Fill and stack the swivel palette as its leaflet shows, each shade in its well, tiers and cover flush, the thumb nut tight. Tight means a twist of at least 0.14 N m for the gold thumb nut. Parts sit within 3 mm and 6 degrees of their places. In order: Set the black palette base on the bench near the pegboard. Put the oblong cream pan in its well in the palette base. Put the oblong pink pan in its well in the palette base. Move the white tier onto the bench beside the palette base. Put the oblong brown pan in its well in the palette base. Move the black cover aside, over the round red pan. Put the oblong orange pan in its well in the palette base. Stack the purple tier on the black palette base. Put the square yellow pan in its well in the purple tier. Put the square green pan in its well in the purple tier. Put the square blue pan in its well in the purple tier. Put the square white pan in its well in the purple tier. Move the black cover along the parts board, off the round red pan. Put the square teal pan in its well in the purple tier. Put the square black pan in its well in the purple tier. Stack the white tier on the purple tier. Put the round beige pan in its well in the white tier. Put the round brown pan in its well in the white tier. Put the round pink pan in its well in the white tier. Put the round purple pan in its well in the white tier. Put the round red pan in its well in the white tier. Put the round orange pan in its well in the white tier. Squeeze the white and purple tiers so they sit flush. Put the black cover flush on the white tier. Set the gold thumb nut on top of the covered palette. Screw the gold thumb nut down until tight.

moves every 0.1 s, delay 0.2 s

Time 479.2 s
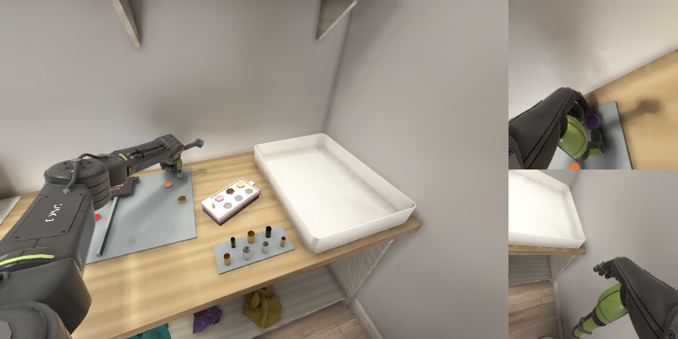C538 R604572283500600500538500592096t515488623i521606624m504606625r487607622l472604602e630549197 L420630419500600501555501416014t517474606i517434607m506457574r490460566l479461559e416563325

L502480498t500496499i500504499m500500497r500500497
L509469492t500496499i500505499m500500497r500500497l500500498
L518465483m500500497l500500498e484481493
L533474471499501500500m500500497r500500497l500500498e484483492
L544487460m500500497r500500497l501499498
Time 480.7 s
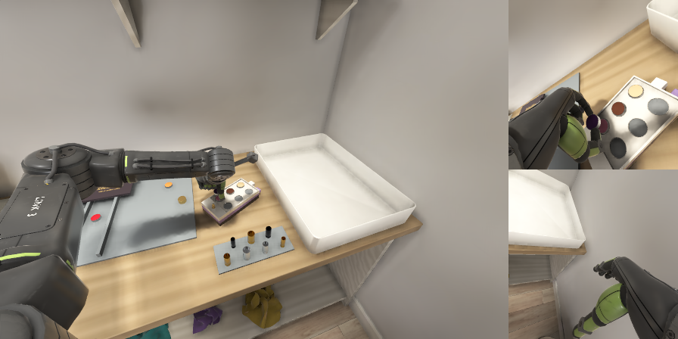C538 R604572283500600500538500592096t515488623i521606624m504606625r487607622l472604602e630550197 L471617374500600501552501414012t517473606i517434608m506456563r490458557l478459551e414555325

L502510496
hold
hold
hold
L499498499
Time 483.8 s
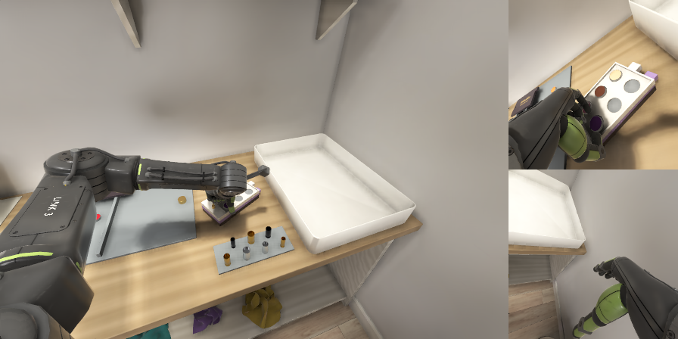C538 R604572283500600500538500592096t515488623i521606624m504606625r487607622l472604602e630550197 L477622368500600500551500414023t516479607i517427607m506456574r490460565l479461559e417558327

L466481497
L448486496
L437493495500501500500
L431498494
L431500494500501500500
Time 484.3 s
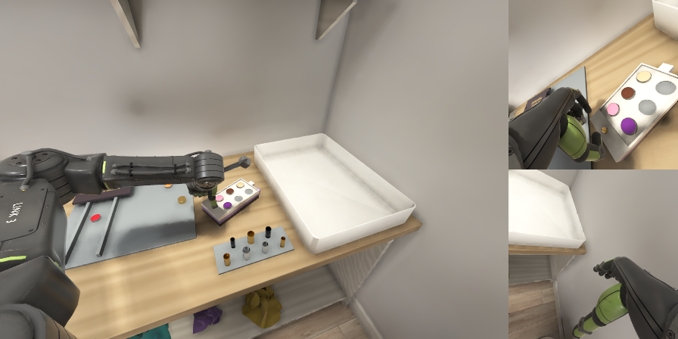C538 R603572283500600500538500592096t515488623i521606624m504606625r487607622l472604602e630550197 L461614367500600500551500414023t516479607i517427607m506456574r490460566l479461560e405555320

L431499494500502500500
L431499495
L432499495500501500500
L432499494500502500500e478498450
Re501503502 L431499494e483501452
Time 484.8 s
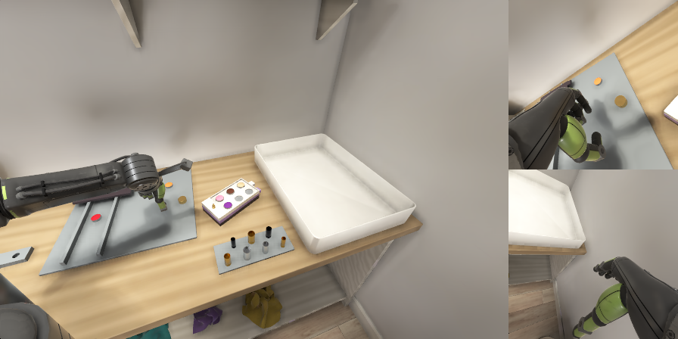C538 R604572283500600500538500592096t515488623i521606624m504606625r487607622l472604602e630550197 L424614364500600500549500413023t516479607i517427607m506456574r490460566l479461560e382553294

L431499495500501500500e487500457
L432499495500501500500e491498464
L432501495500501501500e493498470
L441509495501501501500e496500480
L456522497e498500492
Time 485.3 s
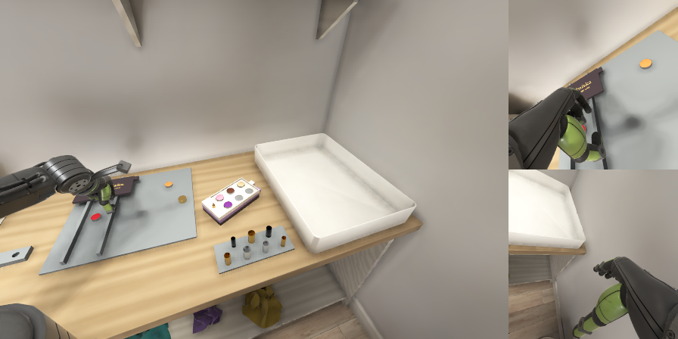C538 R604571283500600500538500592096t515488623i521606624m504606625r487607622l472604602e631550198 L387614361501600500546499411023t516479607i517427607m506456574r490460566l479461560e373552270

L474529498e499500501
L489526499e500500505
L499516500e500501505
L502506500e500501504
Le500500502
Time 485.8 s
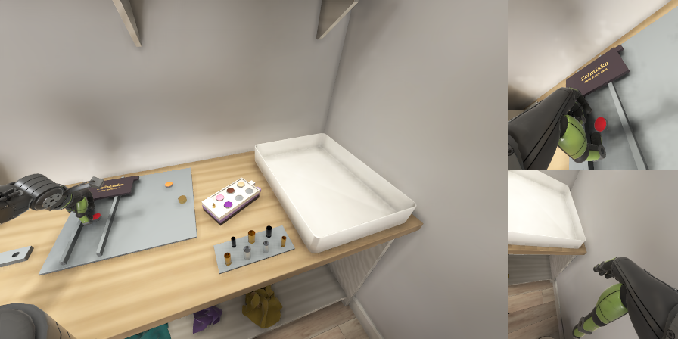C538 R604571283500600500538500592096t515488623i521606624m504606625r487607622l472604602e631549197 L370625360500600500546500411023t516479607i517427607m506456574r490460566l479461560e373552266

L501499500
hold
L501501500
L503503501
L504505501499500500500
L502507501
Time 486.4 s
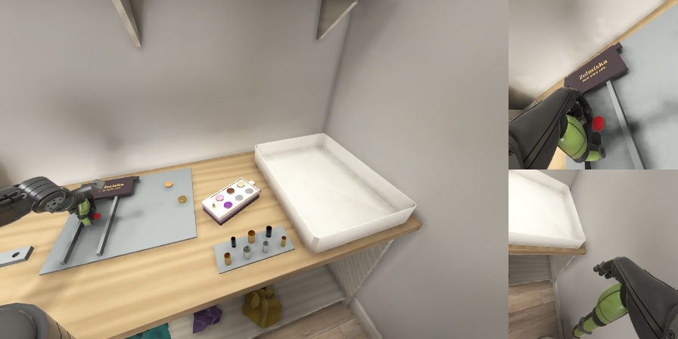C538 R604571283500600500538500592096t515488623i521606624m504606625r487607622l472604602e631549198 L370626360500600501546501411023t516479607i517427607m506456574r490460566l479461560e373552267

L501507500
L501505500500501500500
L501503500
hold
Li500500501
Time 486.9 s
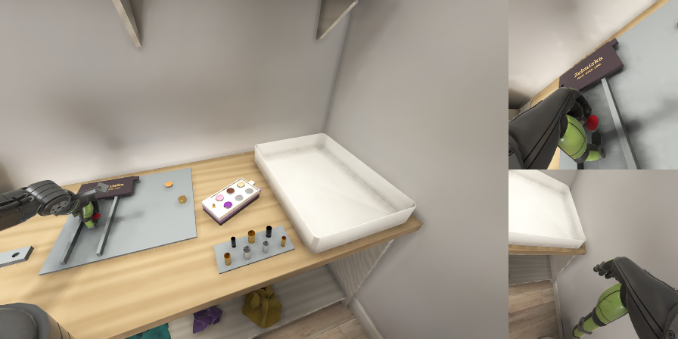C538 R604571283500600500538500592096t515488623i521606624m504606625r487607622l472604602e631549197 L371630361500600500545500411023t516479607i517427607m506456574r490460566l479461560e373552269

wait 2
Lt501495500i501504501
hold
Li501504501
Li500504501
Lt500499500i500504501
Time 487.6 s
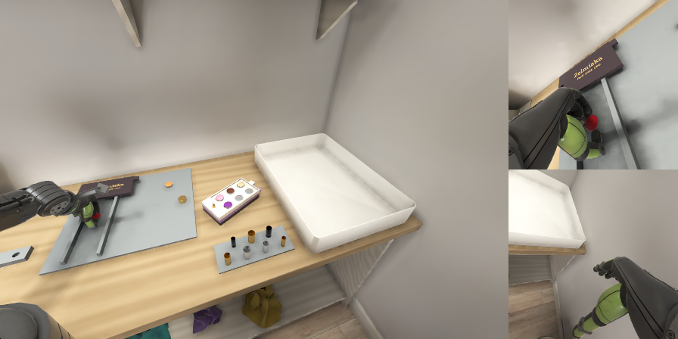C538 R604572283500600500538500592096t515488623i521606624m504606625r487607622l472604602e631550198 L371630361500600500545500411017t517475607i517430607m506456574r490460566l479461560e373552269

Lt500503500i500504501
Lt500502500i500500501
Lt500499499i500501499l500500499
Lt500494498i500504498m500500497r500500497l500500497
Li500504499l501500497
L501495500t500496499m500500497r500500497
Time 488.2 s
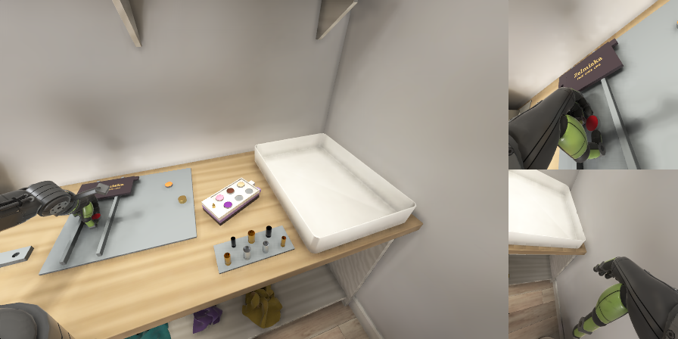C538 R604571283500600500538500592096t515488623i521606624m504606625r487607622l472604602e630549198 L371630361500600500545500411016t517476606i518434607m506456574r490460566l479461559e373552269

L500487500m500500497r500500497l501499498
L505476501t501496499i501505499m500500497l500500498
L514467503m500500497r500500497l500500498
L530468506t500497499m500500497r500500497l500500498e499502501
L548480510500499500500e502503514
